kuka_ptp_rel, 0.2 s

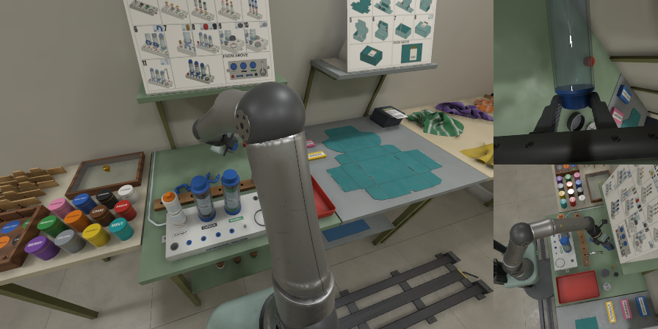R joints -6 26 9 102 -62 46 14, 641 7 111, 48 -48 -73, 48 -55 68, 40. Torso joints 447. Base. Camera 12 127 604, 70 -20 -69, -28 -96 0

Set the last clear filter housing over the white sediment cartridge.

PTP_REL {A1 -3.37, A2 -5.42, A3 1.52, A4 4.35, A5 -2.76, A6 3.93, A7 -5.95}
GRIP(27.7)
